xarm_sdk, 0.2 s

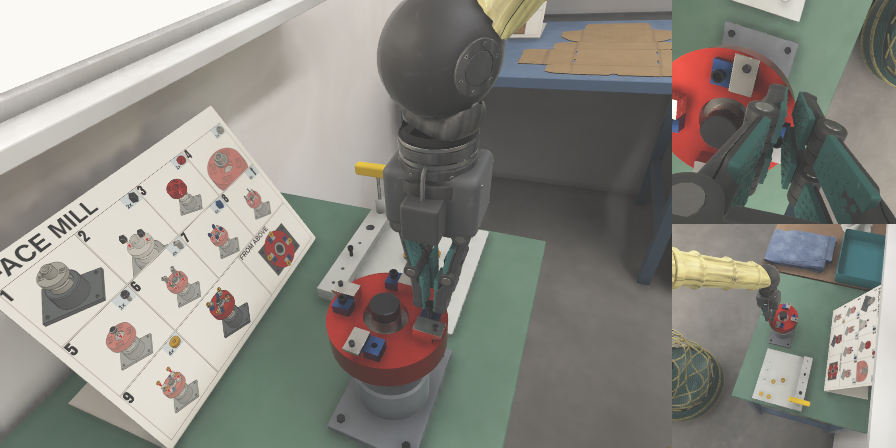R 691 115 189, 0 0 -100, -98 20 0, 8. Base. Camera 658 434 522, 30 -73 -61, -95 -28 -14
arm.set_servo_cartesian([690.5, 115.0, 189.3, -179.8, -0.2, -101.5])
arm.set_gripper_position(62)
base.move(0.0, 0.0, 0.0)

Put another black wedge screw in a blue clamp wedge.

arm.set_servo_cartesian([690.5, 116.0, 184.0, -179.7, -0.2, -101.5])
arm.set_gripper_position(0)
